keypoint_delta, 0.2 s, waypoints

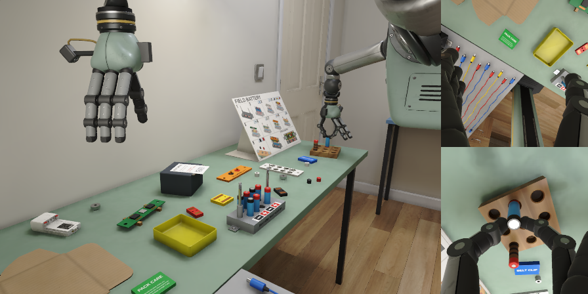R 511 347 1427, 0 100 0, 68 0 -74, 13, tips 0 -17 144, 23 97 134, 0 14 146, -23 97 134. L -165 102 525, 0 100 0, 13 0 99, 126, tips 0 76 145, 23 -74 147, 0 -74 147, -23 -74 147. Base. Camera 428, 0 27 96, 100 1 0

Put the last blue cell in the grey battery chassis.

R493472497509499492492499509t500511496i500493505m500482492r500493505 L500500499500500501500500501
